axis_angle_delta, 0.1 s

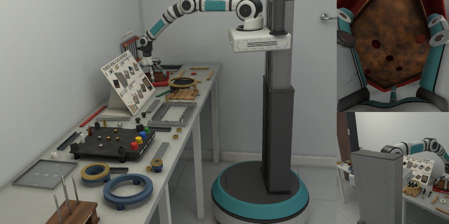R 688 -311 33, 2 0 -100, 100 5 2, 158, tips 0 -110 133, 97 -32 138, 59 85 137, -59 86 137, -99 -32 137. Base. Camera 315 2055 735, 10 -92 -37, -99 -8 -8

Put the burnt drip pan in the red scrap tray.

position: 0.0 0.0 -1.6; rotation: -0.65 -0.65 0.38 0.1; thumb: 0.0 2.8 1.2; index: -2.8 0.8 1.0; middle: -0.6 -2.6 0.9; ring: 0.5 -2.5 0.9; little: 2.7 0.8 1.1
base: 0.0 0.0 0.0
